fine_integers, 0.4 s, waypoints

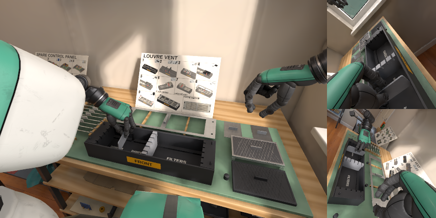R 427 -400 264, 11 16 -98, 53 82 19, 14, tips 15 33 124, 24 61 125, 6 61 125, -10 41 66, -21 39 60. L 484 -5 101, 10 -7 -99, 6 100 -6, 0, tips 15 -40 124, 24 -53 126, 6 -53 125, -11 -43 56, -22 -42 51. Base. Camera 24 -216 499, 84 12 -52, 14 -99 -1
42714,-40007,26367,8681,29462,2833,1377,1512,3252,12434,2366,6114,12502,605,6144,12514,-966,4052,6631,-2140,3910,5998,48417,-525,10148,899,30373,-952,0,1513,-3974,12399,2404,-5320,12598,591,-5347,12462,-1053,-4333,5575,-2199,-4159,5119,0,0,0

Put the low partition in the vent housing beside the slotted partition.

42706,-40014,26364,8682,29464,2836,1396,1518,3251,12443,2379,6156,12526,603,6152,12512,-969,4065,6625,-2097,3912,5952,48442,-501,9523,2225,30334,-1018,0,1604,-5029,12023,2266,-4762,12403,562,-4885,12257,-1076,-4368,5545,-2121,-4067,5201,2,2,1
